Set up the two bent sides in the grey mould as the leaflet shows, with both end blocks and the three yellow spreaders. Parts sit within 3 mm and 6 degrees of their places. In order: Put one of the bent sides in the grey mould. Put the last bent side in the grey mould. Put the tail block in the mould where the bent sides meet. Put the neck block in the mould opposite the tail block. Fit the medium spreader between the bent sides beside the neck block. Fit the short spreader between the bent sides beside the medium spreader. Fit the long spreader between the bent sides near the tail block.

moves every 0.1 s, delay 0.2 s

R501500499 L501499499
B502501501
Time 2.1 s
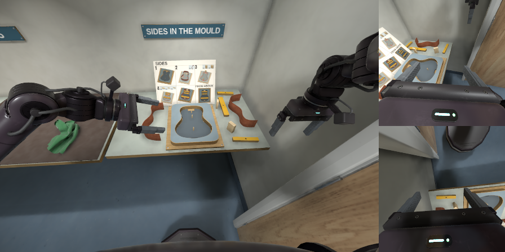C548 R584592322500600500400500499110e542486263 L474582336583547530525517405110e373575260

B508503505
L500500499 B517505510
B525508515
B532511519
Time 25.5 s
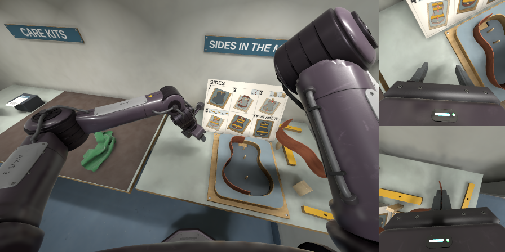C548 R635624301540592505513500401002e544521300 L510632353532590530569500427070e419563305

R481497510500481500500
R481497510500481501500
R481497510500481501500
R481497510501482500500
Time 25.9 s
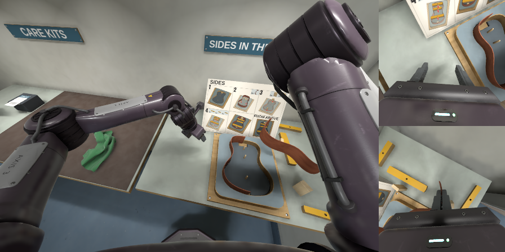C548 R627623306536592516541500409002e539519298 L510631353532590530569500427070e419563305

R481497510501482500500
R481497511500481500500
R482498510500481500500
R483498510500481500500
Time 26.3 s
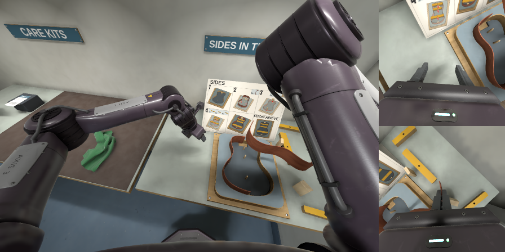C548 R619622311530592526565500424002e535518297 L510631353532590530569500427070e419563305

R483498511500481500500
R483498511500482500500e501497498
R483498511501482501500e503497499
R484498511501481501500e503501502
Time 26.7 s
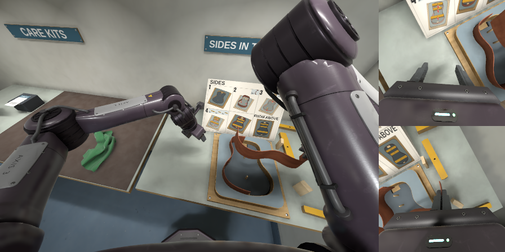C548 R612622317522592533584500446002e534518296 L510631353532590530569500427070e419563305

R485499511500481500500e503501502
R485499511500482500500
R484499512500481500500
R485499512500481500500
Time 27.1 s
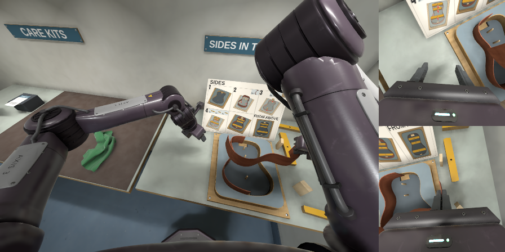C548 R606621322511592538596500471002e536517297 L510631353532590530569500427070e419563305

R486499512500482500500
R486499511500482501500
R486499512501481501500
R486499512501481500500
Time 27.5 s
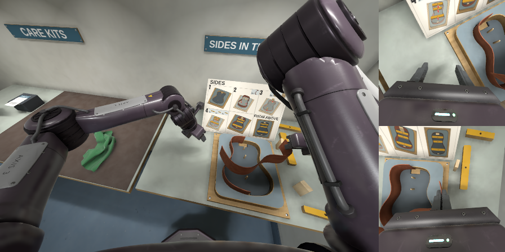C548 R600621328500592540600500500002e537518298 L510631353532590530569500427070e419563305

R487499512500481500500
R487499513500481500500
R488499513500482500500e508503503
R488500513500482500500e510500502
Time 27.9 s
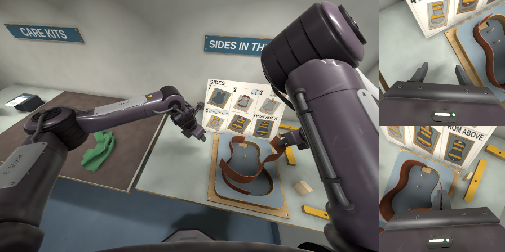C548 R594621334488592538596500529002e540520299 L510631353532590530569500427070e419563305

R489499513500482500500e514497501
R489499514500481500500e515498501
R489500514501481500500e513503503
R489500514501482500500
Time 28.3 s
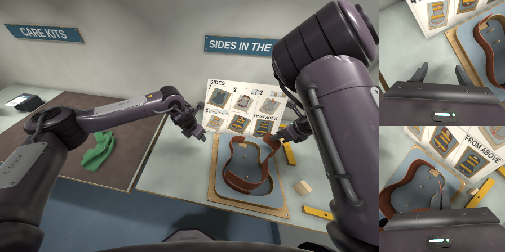C548 R590622341478592533584500555002e545519299 L510631353532590530569500427070e419563305

R489501515500482500500
R489501515500481500500e515507505
R490502515500481500500e519503503
R491502515500482500500e517507504
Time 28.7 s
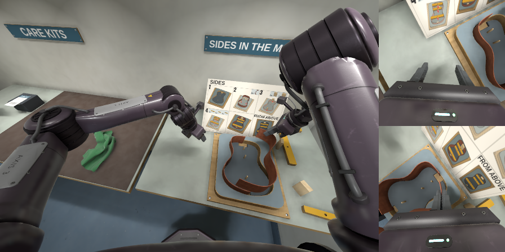C548 R585623348470592526564500576002e550522301 L510631353532590530569500427070e419563304

R492504514500484500500e514514506
R493506512500486500500e512516506
R494512507500490500500e510516506
R497518502501495500500
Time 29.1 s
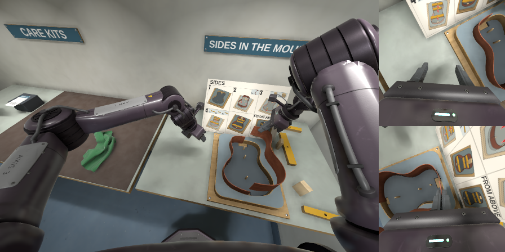C548 R582625355464592517543500590002e556526302 L510631353532590530569500427070e419563304

R499517499501498500500
R499513499
R499507498
hold
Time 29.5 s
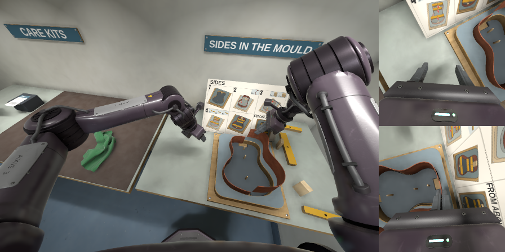C548 R582632356463591516539499592002e557531304 L510631353532590530569500427070e419563304

hold
hold
R496501498499500499500
R494503498
R495506498499500500500
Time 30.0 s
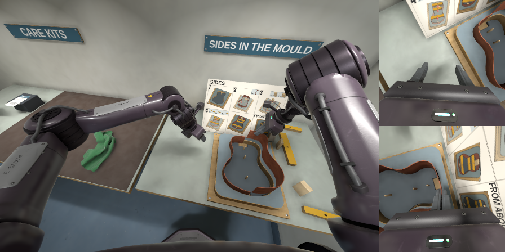C548 R582633356463592516539499592002e557531305 L510631353532590530569500427070e419563304

R497509498
R499510498
R499508499
R499508499
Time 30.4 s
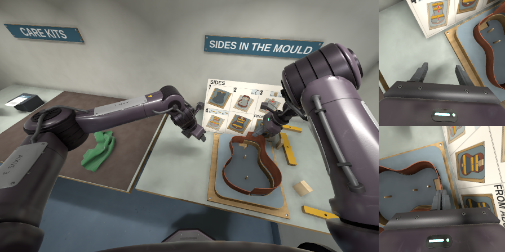C548 R580637355463592515539501592002e557534305 L510631353532590530569500427070e419563304

R499509499
R499509499
R499509498
R499509498
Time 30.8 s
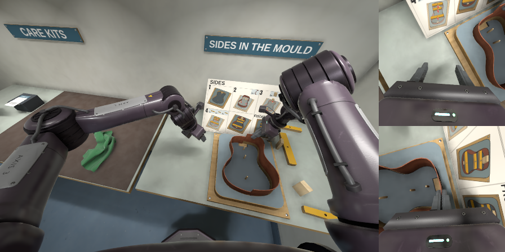C548 R580641355463592515539500592002e557537306 L510631353532590530569500427070e419563304

R499507499
R499505499
R499503498
hold
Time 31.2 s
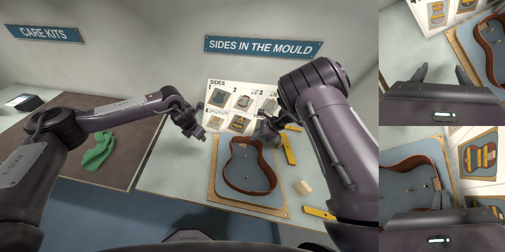C548 R580645355463592515539500592002e558539306 L510631353532590530569500427070e419563304

R499499499
hold
hold
R499499498500500500515
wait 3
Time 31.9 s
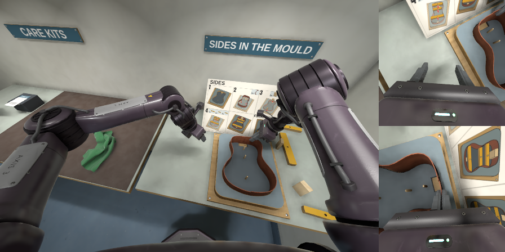C548 R580646355463592515539500592002e558539306 L510631353532590530569500427070e419563304

hold
hold
R499497499
R499488499
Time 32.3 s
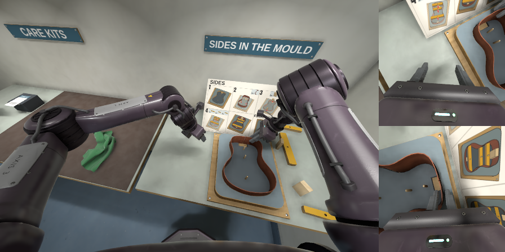C548 R580646355463592515539501592017e558539306 L510631353532590530569500427070e419563304

R498479500
R497476503
R497477508
R497483510
